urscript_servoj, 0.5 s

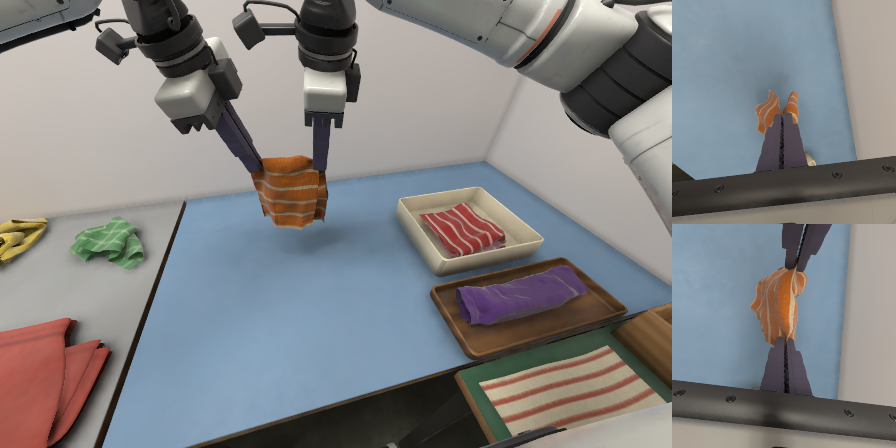R joints 110 24 -83 85 92 -97 -17, 542 -97 231, 30 2 -95, 93 -22 29, 2. L joints 110 17 -86 71 -78 85 130, 568 17 230, 23 -25 -94, 92 -25 30, 2. Torso joints 221. Base. Head -15 42. Camera 151 -22 437, 72 -19 -67, -26 -97 0
servoj([1.9256, 0.4244, -1.4565, 1.4777, 1.6114, -1.6951, -0.2943]) # right
rq_move(250) # right
servoj([1.9165, 0.3002, -1.4995, 1.2461, -1.3630, 1.4865, 2.2606]) # left
rq_move(251) # left
set_torso([0.221])
set_base([0.000, 0.000, 0.0000])
set_head([-0.2632, 0.7322])

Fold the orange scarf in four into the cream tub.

servoj([1.8802, 0.4059, -1.4573, 1.2665, 1.5407, -1.5558, -0.7644]) # right
rq_move(247) # right
servoj([1.9447, 0.2093, -1.5705, 1.1767, -1.4918, 1.4131, 2.5124]) # left
rq_move(255) # left
set_base([0.000, 0.000, -0.0002])
set_head([-0.2643, 0.7322])
